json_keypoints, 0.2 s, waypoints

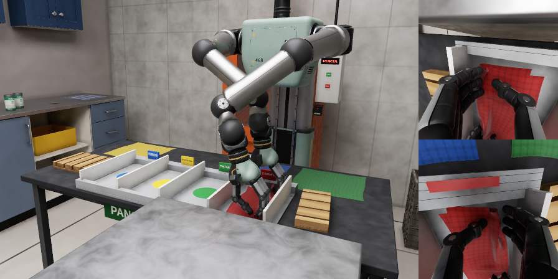R 439 154 19, -3 17 -98, -15 97 17, 27, tips 0 -10 143, 23 34 147, 0 35 146, -23 34 147. L 624 199 30, -4 34 -94, 14 -93 -34, 15, tips 0 16 144, 23 -17 147, 0 -18 147, -23 -13 146. Base. Camera 1414 594 460, -79 -56 -25, -58 82 1
{"right": {"points": [442.2, 133.4, 137.6, 442.8, 131.0, 15.3, 435.6, 177.1, 23.5], "thumb": [0.0, -10.5, 143.4], "index": [23.0, 34.0, 146.9], "middle": [0.0, 34.6, 146.5], "ring": [-23.0, 34.0, 146.5]}, "left": {"points": [629.2, 158.4, 142.8, 626.7, 182.3, 23.9, 621.6, 215.3, 35.9], "thumb": [0.0, 15.5, 144.5], "index": [23.0, -17.3, 146.6], "middle": [0.0, -17.7, 146.8], "ring": [-23.0, -13.3, 146.0]}, "base": [0.0, 0.0, 0.000]}

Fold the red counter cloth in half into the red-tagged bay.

{"right": {"points": [442.6, 133.7, 142.9, 443.3, 128.0, 20.4, 435.6, 177.3, 28.5], "thumb": [0.0, -14.7, 145.3], "index": [23.0, 34.4, 147.0], "middle": [0.0, 34.9, 146.5], "ring": [-23.0, 34.3, 146.6]}, "left": {"points": [629.8, 158.3, 146.4, 627.6, 180.3, 26.8, 621.8, 217.2, 40.3], "thumb": [0.0, 19.4, 145.1], "index": [23.0, -18.2, 147.0], "middle": [0.0, -17.4, 146.2], "ring": [-23.0, -17.7, 146.9]}, "base": [0.2, 0.4, 0.000]}
